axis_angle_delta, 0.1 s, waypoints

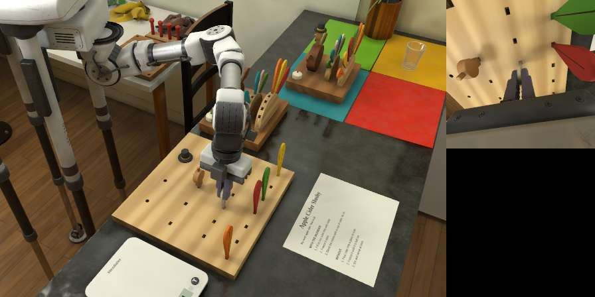R 638 -394 79, -3 -6 -100, 92 -38 0, 5. Base. Camera 691 -1056 844, -6 73 -68, 99 10 2

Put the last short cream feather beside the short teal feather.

position: 0.0 0.0 1.1; rotation: -0.02 0.02 -1.00 0.5; gripper: 0.0
base: 0.0 0.0 0.0
